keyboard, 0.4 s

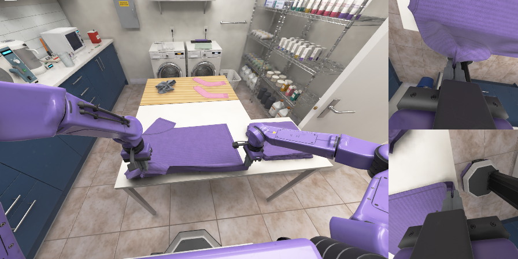R 283 623 338, 2 99 -14, 10 -14 -99, 4. L -211 509 259, 1 99 -11, 100 0 10, 7. Base. Camera 1526, 0 73 68, 100 0 0

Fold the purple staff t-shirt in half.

R> a2 f5 w21 k6 l1 x3 L> a6 f17 w60 k2
